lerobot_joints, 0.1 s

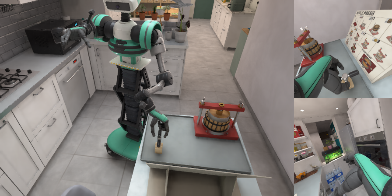R joints 84 39 -65 131 -157 82 -52, 468 16 516, 59 68 -43, 81 -49 32, 96, tips 15 -12 123, 21 106 124, 4 106 125, -13 107 122, -28 104 102. L joints 19 29 -2 89 -15 -96 111, 498 498 125, 41 15 -90, 35 -94 0, 26, tips 15 -18 124, 15 -75 125, 6 -44 74, -10 -40 66, -21 -39 60. Torso joints 455. Base. Camera 1086 733 826, -71 -37 -59, -46 89 0
{"right_j1.pos": 84.3, "right_j2.pos": 39.0, "right_j3.pos": -65.4, "right_j4.pos": 130.7, "right_j5.pos": -156.8, "right_j6.pos": 81.6, "right_j7.pos": -52.2, "right_grip.pos": 100, "right_thumb_x.pos": 15.0, "right_thumb_y.pos": -12.1, "right_thumb_z.pos": 123.1, "right_index_x.pos": 21.1, "right_index_y.pos": 105.7, "right_index_z.pos": 124.2, "right_middle_x.pos": 4.0, "right_middle_y.pos": 106.3, "right_middle_z.pos": 125.3, "right_ring_x.pos": -12.5, "right_ring_y.pos": 106.7, "right_ring_z.pos": 121.6, "right_little_x.pos": -28.1, "right_little_y.pos": 104.4, "right_little_z.pos": 102.2, "left_j1.pos": 18.5, "left_j2.pos": 28.7, "left_j3.pos": -1.9, "left_j4.pos": 89.5, "left_j5.pos": -14.6, "left_j6.pos": -96.4, "left_j7.pos": 111.2, "left_grip.pos": 27, "left_thumb_x.pos": 14.8, "left_thumb_y.pos": -18.5, "left_thumb_z.pos": 124.2, "left_index_x.pos": 15.3, "left_index_y.pos": -74.9, "left_index_z.pos": 125.2, "left_middle_x.pos": 6.5, "left_middle_y.pos": -44.0, "left_middle_z.pos": 74.1, "left_ring_x.pos": -9.9, "left_ring_y.pos": -40.3, "left_ring_z.pos": 66.0, "left_little_x.pos": -20.9, "left_little_y.pos": -38.7, "left_little_z.pos": 59.8, "t1.pos": 455.1, "forward.pos": 0.0, "left.pos": 0.0, "turn_left.pos": 0.0}

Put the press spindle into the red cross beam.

{"right_j1.pos": 84.3, "right_j2.pos": 39.0, "right_j3.pos": -65.3, "right_j4.pos": 130.7, "right_j5.pos": -156.8, "right_j6.pos": 81.6, "right_j7.pos": -52.2, "right_grip.pos": 100, "right_thumb_x.pos": 14.9, "right_thumb_y.pos": -12.0, "right_thumb_z.pos": 123.1, "right_index_x.pos": 21.1, "right_index_y.pos": 105.6, "right_index_z.pos": 124.2, "right_middle_x.pos": 3.9, "right_middle_y.pos": 106.3, "right_middle_z.pos": 125.3, "right_ring_x.pos": -12.6, "right_ring_y.pos": 106.7, "right_ring_z.pos": 121.6, "right_little_x.pos": -28.1, "right_little_y.pos": 104.4, "right_little_z.pos": 102.2, "left_j1.pos": 17.6, "left_j2.pos": 28.1, "left_j3.pos": -2.0, "left_j4.pos": 88.0, "left_j5.pos": -15.0, "left_j6.pos": -94.6, "left_j7.pos": 112.3, "left_grip.pos": 27, "left_thumb_x.pos": 14.8, "left_thumb_y.pos": -18.3, "left_thumb_z.pos": 124.2, "left_index_x.pos": 15.3, "left_index_y.pos": -74.9, "left_index_z.pos": 125.2, "left_middle_x.pos": 6.5, "left_middle_y.pos": -43.9, "left_middle_z.pos": 73.4, "left_ring_x.pos": -10.0, "left_ring_y.pos": -40.3, "left_ring_z.pos": 65.4, "left_little_x.pos": -20.6, "left_little_y.pos": -38.6, "left_little_z.pos": 59.8, "t1.pos": 455.1, "forward.pos": 0.1, "left.pos": 0.0, "turn_left.pos": 0.0}
